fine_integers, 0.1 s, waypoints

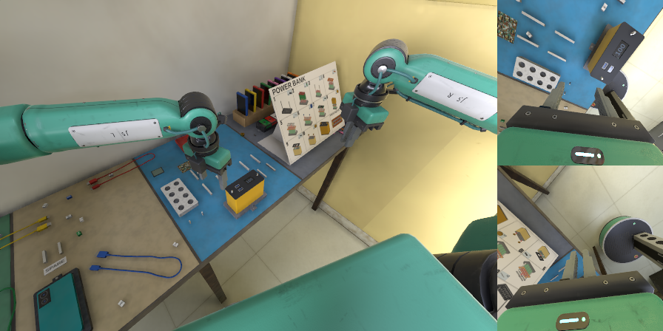R 437 -437 213, 0 0 -100, -99 14 0, 11. L 480 -46 144, 0 -1 -100, -77 -64 1, 61. Base. Camera 130 -29 560, 65 -23 -73, -33 -94 0
43730,-43683,21253,20573,-23700,4,1129,48006,-4564,14387,28354,-13313,113,6099,0,0,0

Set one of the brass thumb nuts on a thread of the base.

43719,-43725,21220,20565,-23697,17,1129,48719,485,14387,29336,-10990,-28,5867,10,-28,3
